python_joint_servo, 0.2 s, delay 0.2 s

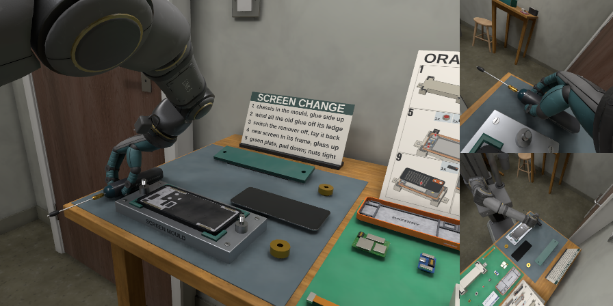R joints 4 65 50 75 -4 66 -71, 391 294 15, -35 -12 -93, -33 94 0, 21, tips 13 22 104, 20 56 105, 5 56 105. Torso joints 515. Base. Camera 255 -271 286, 52 78 -34, 83 -55 2
arm.servo_j([0.064, 1.127, 0.868, 1.309, -0.066, 1.157, -1.235])
arm.gripper.move(0.021)
arm.move_thumb(0.013, 0.022, 0.104)
arm.move_index(0.020, 0.056, 0.105)
arm.move_middle(0.005, 0.056, 0.105)
torso.move(0.515)
base.move(0.000, 0.000, 0.000)

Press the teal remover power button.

arm.gripper.move(0.020)
arm.move_thumb(0.013, 0.021, 0.104)
arm.move_index(0.020, 0.057, 0.105)
arm.move_middle(0.005, 0.057, 0.105)
